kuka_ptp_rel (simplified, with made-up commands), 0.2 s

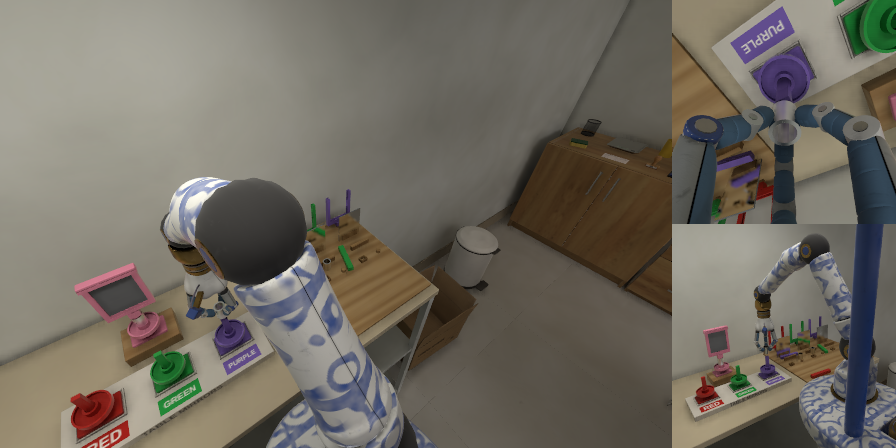R joints -19 22 -8 105 4 53 -21, 490 92 1025, 0 0 -100, 87 49 1, 21, tips 0 -18 146, 17 9 146, -16 9 146. Torso joints 584. Base. Camera 9 101 1618, 62 -45 -65, -59 -81 0

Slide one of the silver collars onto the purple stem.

PTP_REL {A1 -0.36, A2 0.34, A3 -0.24, A4 0.95, A5 0.28, A6 -1.25, A7 -0.09}
GRIP(6.7)
